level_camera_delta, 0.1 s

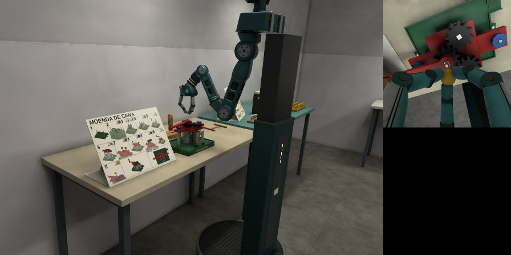R -4 353 1614, 0 100 0, 100 0 4, 14, tips 0 -14 151, 15 9 151, -13 8 151. Base. Camera 576, 1 27 96, 100 -4 0

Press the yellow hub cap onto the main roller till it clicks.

R498511499500500500507t500526483i465479470m533482474 B500500500
